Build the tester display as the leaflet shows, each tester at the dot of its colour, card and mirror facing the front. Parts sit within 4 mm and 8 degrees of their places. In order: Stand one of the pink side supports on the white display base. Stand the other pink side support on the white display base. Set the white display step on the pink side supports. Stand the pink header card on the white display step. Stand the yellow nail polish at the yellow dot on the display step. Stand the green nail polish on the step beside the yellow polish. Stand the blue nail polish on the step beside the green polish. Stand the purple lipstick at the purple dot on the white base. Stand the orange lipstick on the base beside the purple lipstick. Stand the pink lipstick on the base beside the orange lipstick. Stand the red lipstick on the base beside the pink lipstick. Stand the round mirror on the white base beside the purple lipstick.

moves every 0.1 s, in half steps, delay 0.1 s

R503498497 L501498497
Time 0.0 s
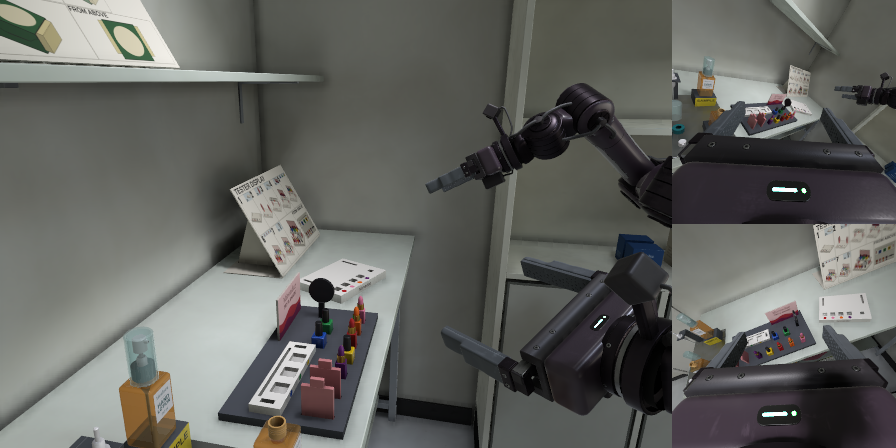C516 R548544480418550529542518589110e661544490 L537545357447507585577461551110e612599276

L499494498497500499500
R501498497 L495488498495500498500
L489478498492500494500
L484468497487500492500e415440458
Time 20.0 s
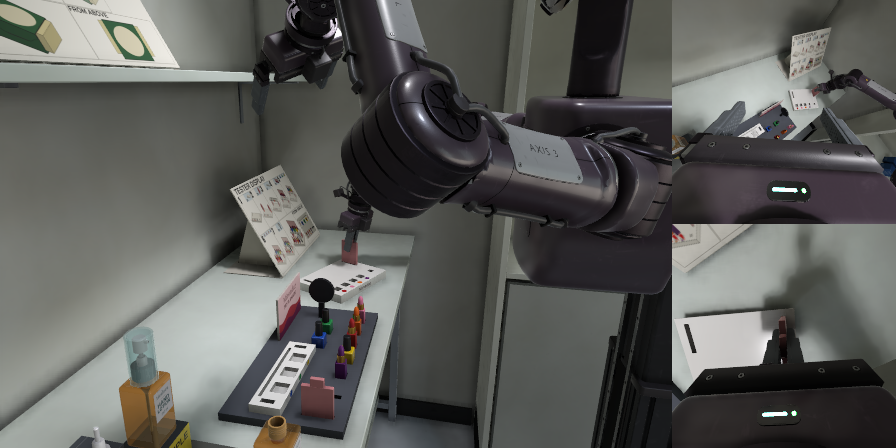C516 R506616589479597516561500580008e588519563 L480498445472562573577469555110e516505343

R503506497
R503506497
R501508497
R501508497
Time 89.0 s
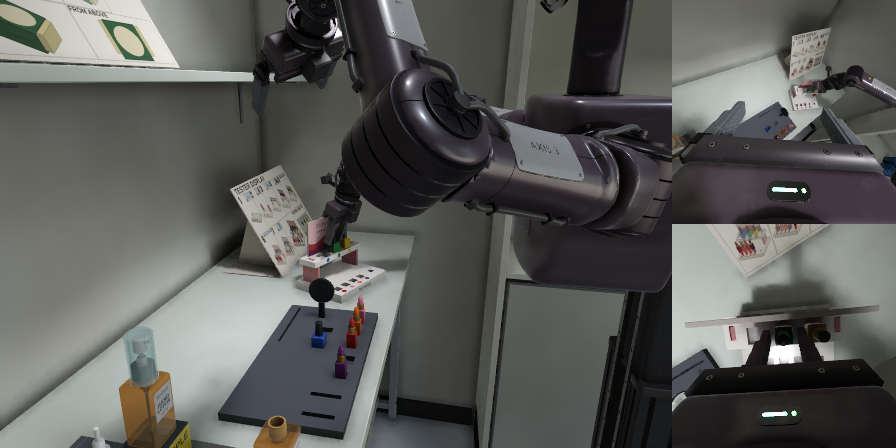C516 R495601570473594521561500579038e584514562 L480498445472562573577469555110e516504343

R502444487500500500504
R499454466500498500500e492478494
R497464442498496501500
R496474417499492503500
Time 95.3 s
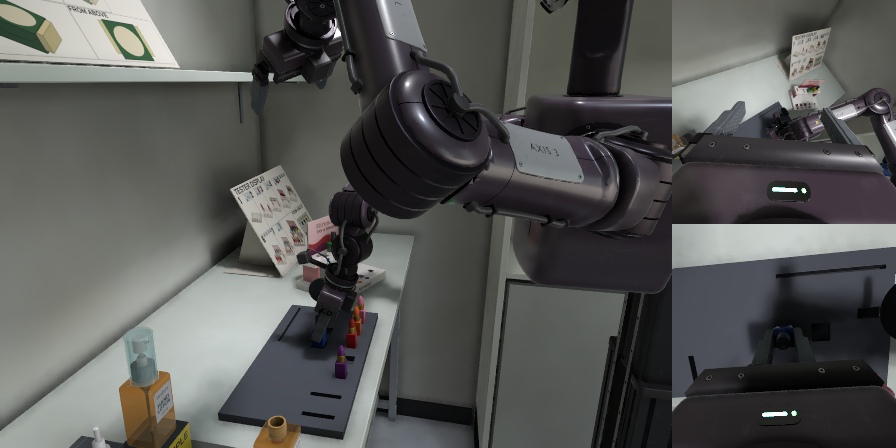C516 R488622475467594507520500598027e540521529 L480498444472562573577469555110e516504343

R495440540498508501500
R492430556498510501500
R492426568498510501500e539460544
R493428577496512501500e542460542
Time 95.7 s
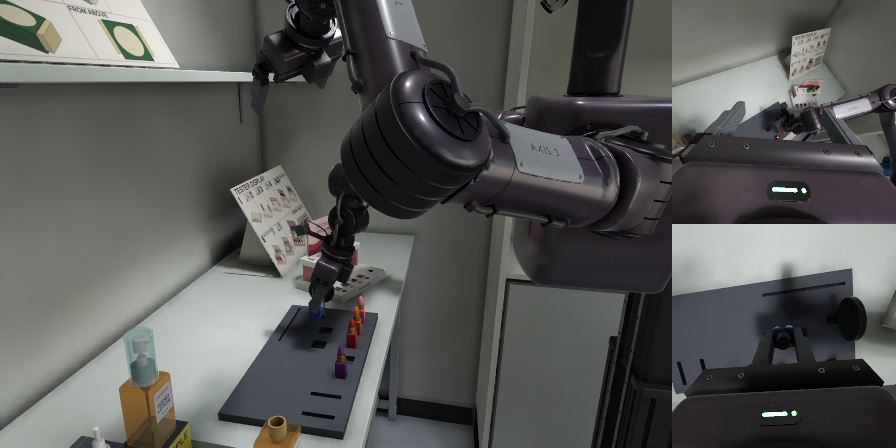C516 R486609485467594508527501596027e545515535 L480498444472562573577469555110e516504343

R494432580496514501500
R497440588498516501500
R501452595498518501500
R505468600498518501500
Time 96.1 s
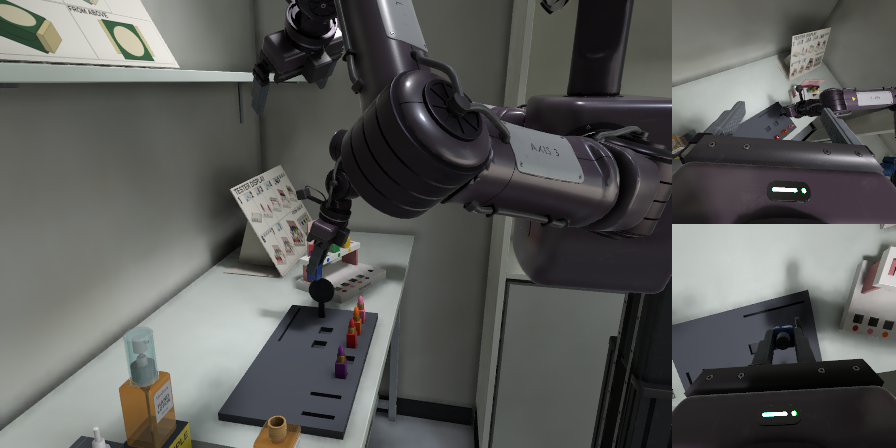C516 R485595503467594509537504593027e556507546 L480498444472562573577469555110e516505343

R508484603502516499500
R510498607503516497500
R510506607503518497500e533506520
R509512605504518499500e529506517
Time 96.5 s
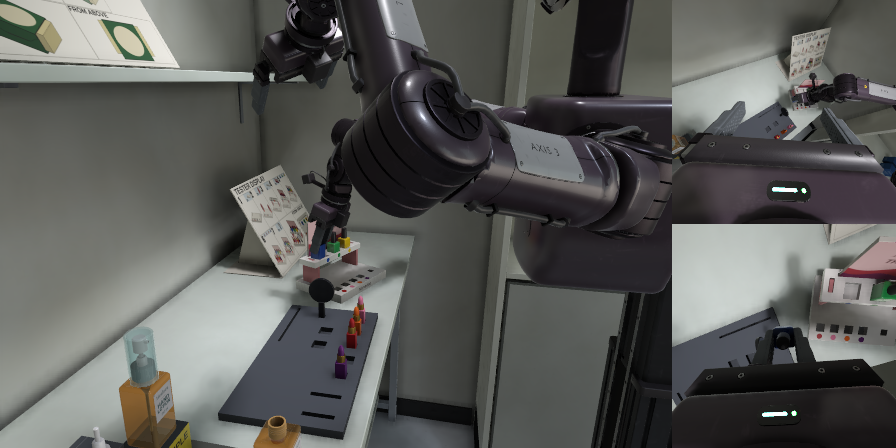C516 R486593526470594514549503587027e567508554 L480498444472562573577469555110e516505343

R507514604504516499500e524506513
R505518600504514499500
R503520594504512499500
R504524579503508501500
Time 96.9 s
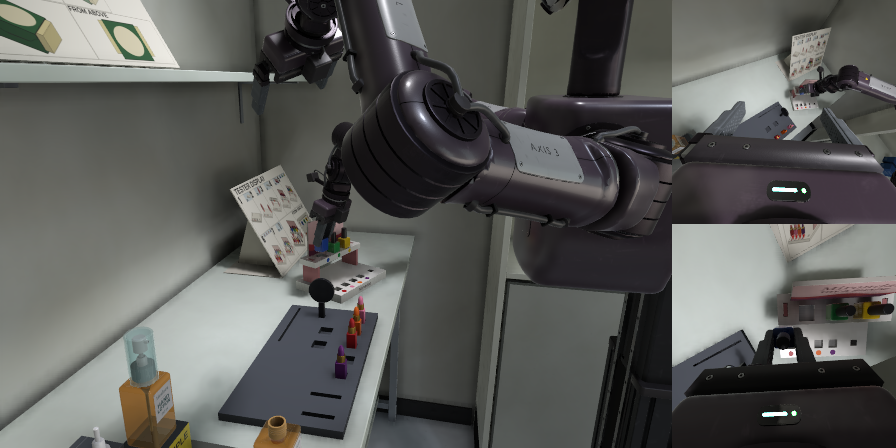C516 R487597549473594519559500581027e573509557 L480498445472562573577469555110e516505343

R503526558503506501500
R504522530
R501516510
R502508499
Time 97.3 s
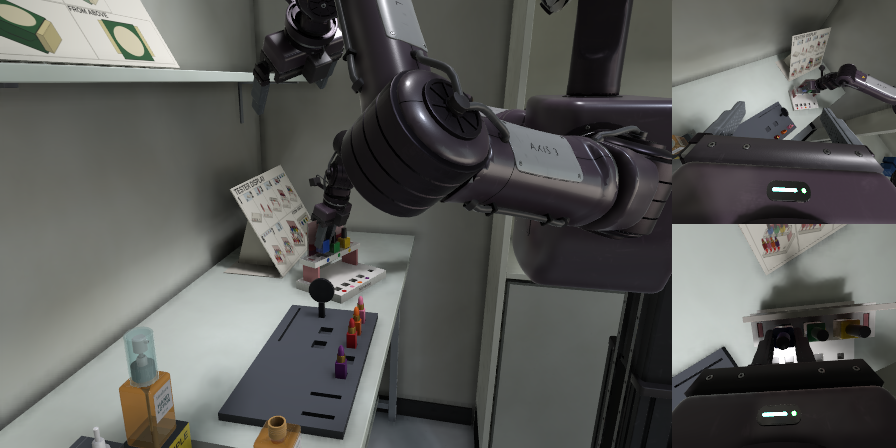C516 R488602560474594521562500579027e575512559 L480498445472562573577469555110e516505343

hold
hold
hold
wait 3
R501496496
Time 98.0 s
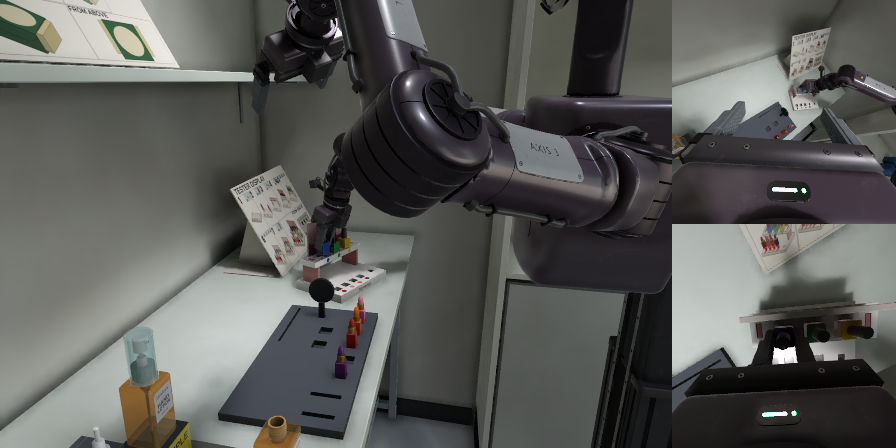C516 R488603560474594521562499579027e575513559 L480498445472562573577469555110e516505343

hold
hold
hold
R502500499
R502504499498498501500
